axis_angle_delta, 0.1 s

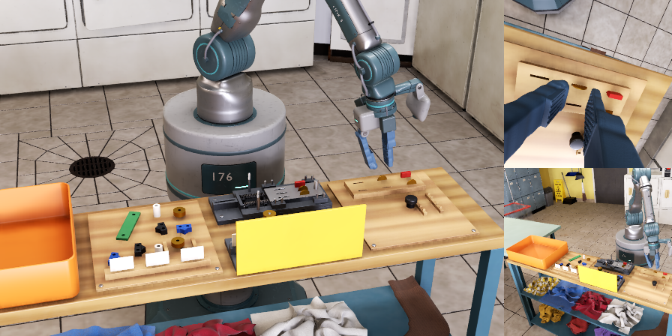R 385 355 870, -3 17 -98, -15 97 18, 25. Base. Camera 1927 -116 1725, -87 9 -48, 10 99 0

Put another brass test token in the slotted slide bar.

position: 0.0 0.0 0.0; rotation: 1.00 0.08 0.00 0.3
base: 0.0 0.0 0.0
